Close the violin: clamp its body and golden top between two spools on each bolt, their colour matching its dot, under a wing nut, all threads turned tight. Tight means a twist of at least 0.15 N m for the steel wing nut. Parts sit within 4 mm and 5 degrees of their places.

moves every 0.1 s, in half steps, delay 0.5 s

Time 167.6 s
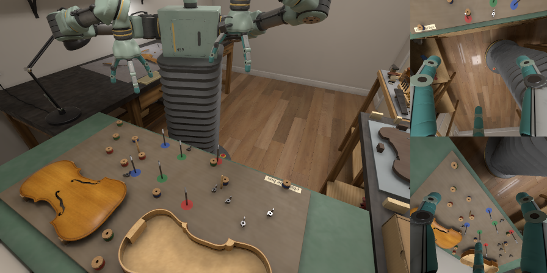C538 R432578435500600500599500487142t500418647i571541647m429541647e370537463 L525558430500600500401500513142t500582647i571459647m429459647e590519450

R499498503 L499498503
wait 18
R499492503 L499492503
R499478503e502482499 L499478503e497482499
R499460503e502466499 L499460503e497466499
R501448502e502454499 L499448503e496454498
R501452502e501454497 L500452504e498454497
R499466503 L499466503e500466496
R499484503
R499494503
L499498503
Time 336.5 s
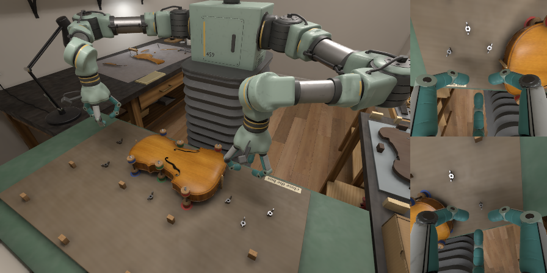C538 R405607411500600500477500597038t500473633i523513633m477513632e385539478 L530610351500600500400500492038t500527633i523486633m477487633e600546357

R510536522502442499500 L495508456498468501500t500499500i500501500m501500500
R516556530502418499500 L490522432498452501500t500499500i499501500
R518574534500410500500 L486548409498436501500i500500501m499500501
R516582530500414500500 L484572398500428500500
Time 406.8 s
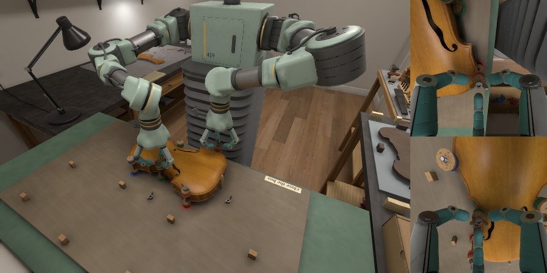C538 R461620369500600500590500544038t500474633i523514633m477513632e419554424 L511620390500600501487500599038t500527633i523486632m476486633e563532353

R499496503500340500500 L499498503500340500500
R499498503500340500500 L501498502500340500500
R499498503500340500500 L501498502499340498500
R499498503500340500500 L501498502499340498500
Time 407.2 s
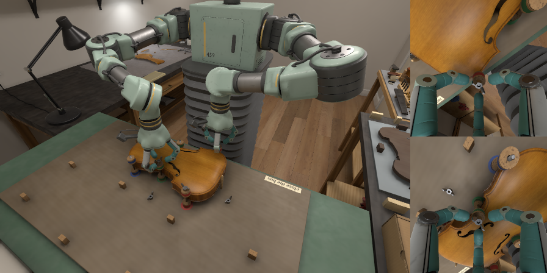C538 R461620369500600500526500596037t500474633i523514633m477513632e419549423 L511620390500600500417500555037t500527633i523486632m477487632e566540352

R499496503500340500500 L499498503499340498500
R499496503500340500500 L499498503498340501500
R501496502500340500500 L499498503498340501500
R502498503500340500500e507488496 L499498503498340501500
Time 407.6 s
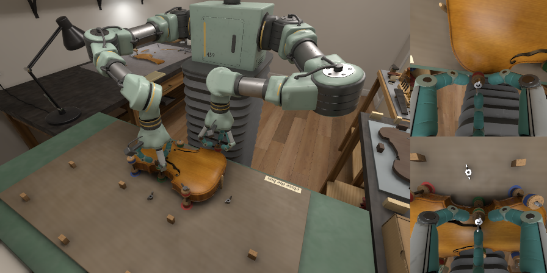C538 R461620369500600500444500583037t500474633i523514633m477513632e419543423 L511620390500600500404500473037t500527633i523486632m477487632e569549353

R501498502500340500500 L501498502500340500500e506554515
R500498504500338500500 L500498504500340500500
R499498503500350500500t500505500i496497500m504498500 L500498504500352500500t500495500i496503500m504502500
R499498503500396500500 L500498504500396500500
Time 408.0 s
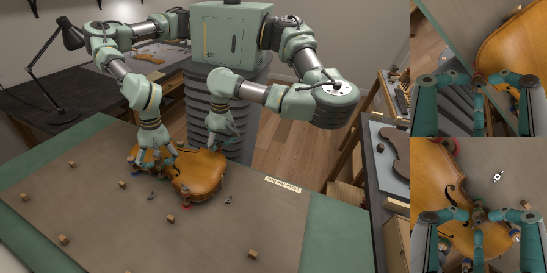C538 R461620369500600500401500511037t500474633i523514633m477513632e420539422 L511620390500600500458500409037t500527633i523486632m477487632e571558354

R499500503500448500500i496498500m504498500 L499500503500448500500m504502500
R499500503500488500500t500503500i495498500m504498500 L501500502500486500500t500497500i496502500m504502500
R499500503500504500500t500503500i496498500m504498500 L501500502500504500500t500497500i496502500m504502500
R499500503500508500500t500500499i496498500m504498500 L501500502500508500500t500497500i496502500m504502500
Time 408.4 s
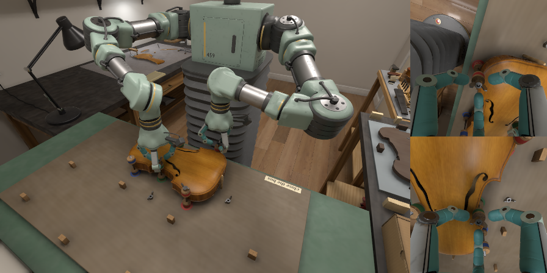C538 R461620369500600500427500432037t500474633i523514633m477513632e421536421 L511620390500600500542500409037t500527633i523486632m477487632e572567356

Rt500498499i496497500m504498500 Lt500496500i501500500m504503500
Ri496497500m504498500 Lt500496500i501500500m504503500
Ri496497500m504498500 Lt500496500m504503500
Ri495498500m504497500 Lt500496500m504502500
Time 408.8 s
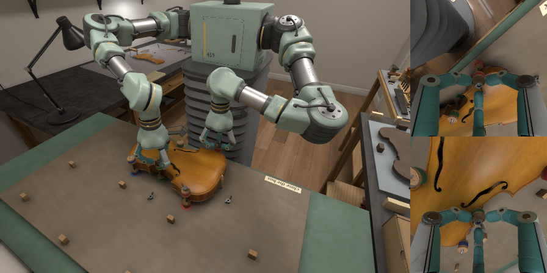C538 R461620369500600500462500407028t500478633i519511633m481511632e422534421 L511620390500600500576500435028t500522633i519489632m481489633e572572358

Ri495498500m504497500 L499496503t500496500m505502500
Ri495498500m504497500 Lt500496500m501500500
Rt500502500i499499499m501500499 Lt500496500
R500496504t500508497i492495493m508496494 Lt500497497i495503497m505503496
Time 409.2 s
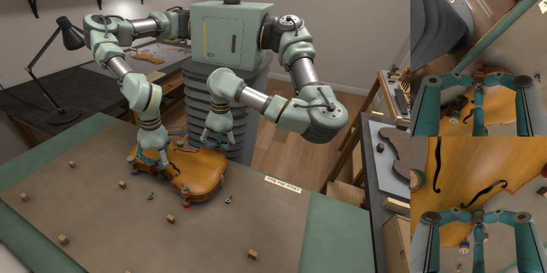C538 R461621369500600500459500409021t500478632i514508633m485509633e422535421 L511621390500600500574500433021t500518633i518489633m486492633e572572358

Rt500513494i485491487m514492488 L499496505t500493494i488508492m513507491
Rt500511494i486492488 Lt500491492i485509489m516509488
Lm514508489
Rt500507495i484491487m514494488 L501496506t500489492i493506495m514509488
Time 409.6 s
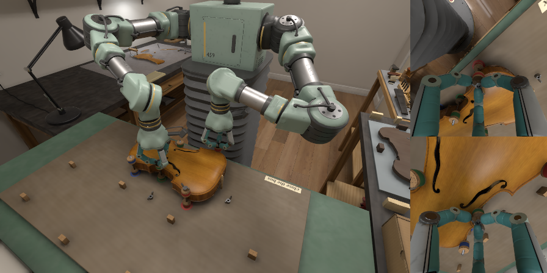C538 R461621368500600500459500409016t500477632i511506634m489506633e422535421 L511621390500600500574500433016t500513633i518489633m489493633e572571358

Rt500509494i482491485m516493487 Lt500487490i492507494m515510486
Rt500510493i481490483m517492485 Lt500486489i490508493m517511484
Lm517512484
R502494508500530500500 L501496506500530500500i491509493
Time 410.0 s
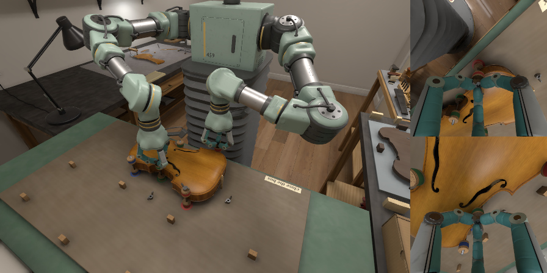C538 R461621368500600500459500409010t500484630i511505632m490503631e422535421 L511621389500600500574500433008t500513632i511492629m492494632e572572358

R502494508500576500500 L501496506500578500500m516512483
R502494508500620500500 L501496506500622500500
R504494507500646500500 L500496504500648500500
R503494505500658500500 L500496504500658500500t500487489i494508495m514511485
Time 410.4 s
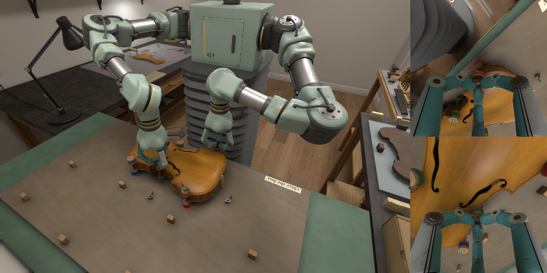C538 R461621368500600500459500409009t500484630i510506632m490503631e422535421 L511621389500600500574500433008t500512632i511492629m492494632e572571358

R505494504500662500500 L502496503500660500500t500486488i493509494m516512483
R505494504500664500500 L502496503500660500500t500485488i492509494m516513483
R504494502500664500500 L501496502500660500500
R504494502499662498500e497536502 L501496502500662500500m516513482
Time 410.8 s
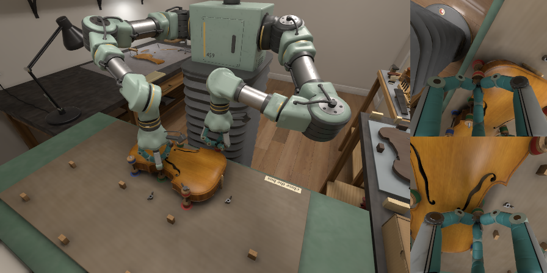C538 R460621368500600500427500431009t500484630i510506632m490503631e421536421 L511621390500600500542500409008t500513632i511492629m491495632e572568356

R503494501499662498500 L500496500501662502500
R503494501499662498500 L498496501501662502500
R502494499500664500500 L498496501501662502500t500485487i493510495m516514482
R501494497500664500500 L498496501500662500500
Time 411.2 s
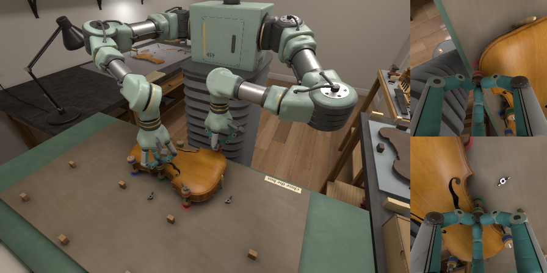C538 R460621369499600500401499511009t500484631i510505632m490503631e420539422 L511621390501600500458500409008t500513632i511492629m491495632e570559354

R499494498500664500500 L498496501500662500500
R499494498497662499500 L496496500500662500500
R497494499497662499500 L496496500501662502500t499484486i494510495
R497494499497662499500 L496496500501662502500
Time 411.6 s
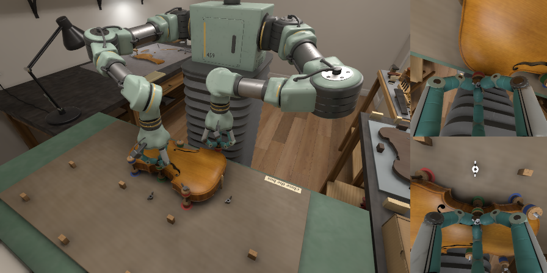C538 R461621369500600500444500583009t500484631i510505632m490503631e419544423 L511621390501600500403501474008t500512632i511492629m491495632e568550353

R495494499498664501500 L495494503500662500500i495510496m516514481e475440505
R496494500500664500500 L495494503500662500500
R494494501500664500500e504546507 L495494503500662500500
R494494501497664499500 L495494503500662500500t499484486i496510497m516515481
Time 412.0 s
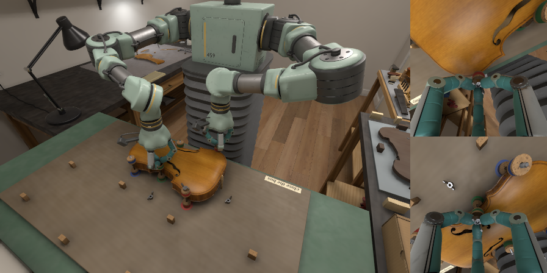C538 R462621369500600501527500596009t500484630i510505632m490503631e419548423 L512621390501600500418501557008t500512632i510492630m491495632e566541352

R493492504498664501500 L494494506500662500500
R493494504498664501500 L494494506500662500500
R494494506498664501500t500509494i482490484m517493486 L495494508500662500500t499485488i496508498m517513482e462442518
R495492508498630501500t500504497i491495493m509497494 L497494506500630500500t500492494i498504499m508508492e470456516
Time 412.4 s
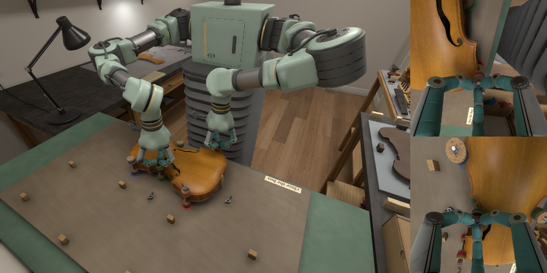C538 R462621369500600501591500541009t500484631i510505632m490503631e419554424 L512621390500600500491500600008t500512632i510492630m491495632e562532353

R495492508t500499500i499500500m500499500 L497494506500578500500t500501500i499500500m501500500e485480506
R498492508500532500500t500498500i501501500m499500500 L498494508499530498500t500502500i501499500m499499500e501504497
R500492507500504500500t500496500i502501500m497501500 L500494507498502501500t500503500i503499500m498498500
R499494505500492500500t500496500i503501499m497501499 L500496507498490501500t500503499i505498500m497498499
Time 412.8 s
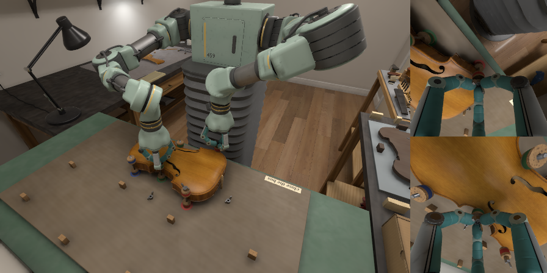C538 R462621368500600500590500457009t500485631i510506632m490503631e419561425 L511621389500600500571500571008t500513633i510492630m491495632e558523355

R500494504500486500500t500490502i510504499m490506499 L500496504500486500500t500509501i511496501m491494499e510516497
R499496503500458500500t500490501i512506499m487510499 L499496503500458500500t500511500i516494502m486491499
R501496502500416500500t500494501i509505500m490508501 L501498502499416498500i514495502m489493500
R500496500500376500500m496505501 L501498502500376500500i505498501m494497500
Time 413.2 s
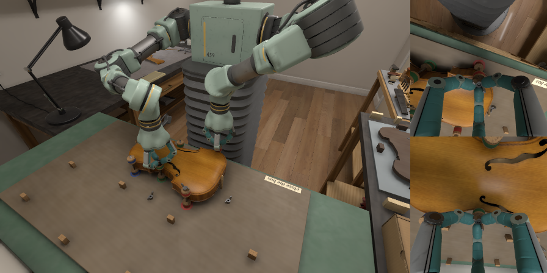C538 R461621368500600500563500422012t500483631i512508633m489504632e420565426 L511620390500600501594500534011t500515633i510491630m489494633e555518356

R500496500500354500500 L501498502500354500500i499501501
R499498503500344500500 L501498502500344500500
R499498503500342500500 L501498502500340500500m501500500
R500498504500340500500 L501498502500340500500
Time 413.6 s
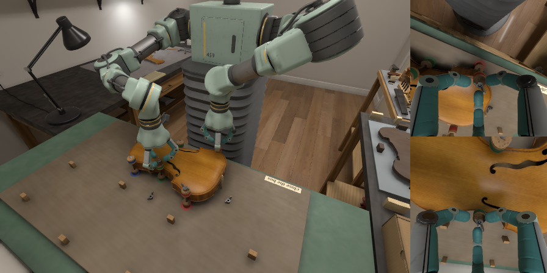C538 R461620369500600500572500431033t500473632i521512632m479510631e420564426 L511620390500600500589500546033t500524633i522486631m480488632e556520356

R499496503500340500500 L499498503500340500500
R501496502500340500500 L499498503499342498500
R501496502500344500500 L501498502499344498500e517546497
R502498503500344500500 L502498503499344498500
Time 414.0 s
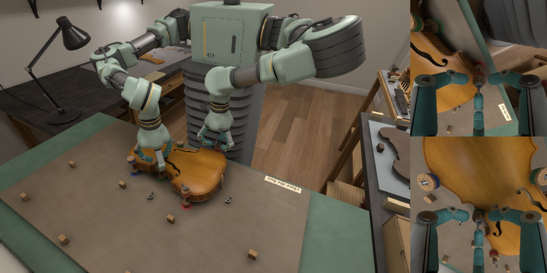C538 R461620369500600500600500501037t500473632i523513632m477513632e419558425 L511620390500600500532500595038t500527633i524486633m476487632e560527354

R499498503500344500500 L501498502498342501500
R500498504500342500500 L500498504498342501500
R499496503500340500500e506476494 L499498503498340501500
R499496503500340500500 L499498503500340500500
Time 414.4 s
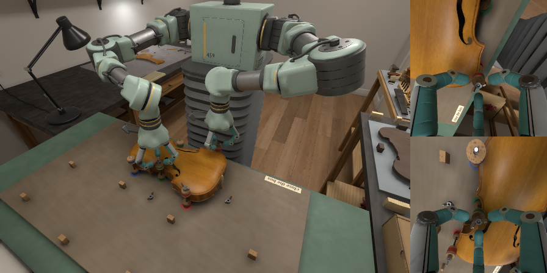C538 R461620369500600500565500576037t500473632i523513632m477513632e418551424 L511620390500600501449500586037t500527633i523486633m477486632e565536352

R499496503500340500500 L501498502500340500500
R499498503500340500500 L501498502500340500500
R499498503500340500500 L501498502499340498500
R501498502500340500500 L499498503499340498500
